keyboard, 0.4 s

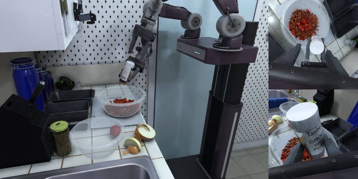R -54 344 1020, -51 43 -75, -86 -35 38, 50. L 8 211 1002, -37 93 6, -78 -34 53, 67. Camera 528, 0 38 92, 100 0 0

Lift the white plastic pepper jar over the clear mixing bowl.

R> d4 s8 q1 x10 L> k9 e22 j1
